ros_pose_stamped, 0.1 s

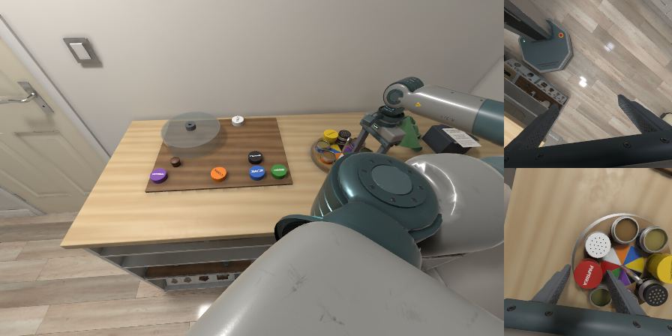R 101 -705 58, 0 0 -100, 82 -57 0, 74. L 378 423 273, 0 0 -100, 0 100 0, 128. Base. Head -51 49. Camera 101 -61 574, 42 -51 -75, -77 -64 0
right_pose: {position: {x: 0.1014, y: -0.7046, z: 0.0578}, orientation: {x: -0.887, y: -0.463, z: 0.000, w: 0.000}}
right_gripper: {position: 0.0745}
left_pose: {position: {x: 0.3782, y: 0.4226, z: 0.2727}, orientation: {x: 0.001, y: -1.000, z: 0.000, w: 0.001}}
left_gripper: {position: 0.1280}
base: {forward: 0.0000, left: 0.0000, turn_left: 0.000}
head: {pan: -0.881, tilt: 0.848}

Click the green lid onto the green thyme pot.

right_pose: {position: {x: 0.1067, y: -0.6998, z: 0.0790}, orientation: {x: -0.886, y: -0.463, z: 0.000, w: 0.000}}
left_pose: {position: {x: 0.3782, y: 0.4228, z: 0.2725}, orientation: {x: 0.001, y: -1.000, z: 0.000, w: 0.000}}
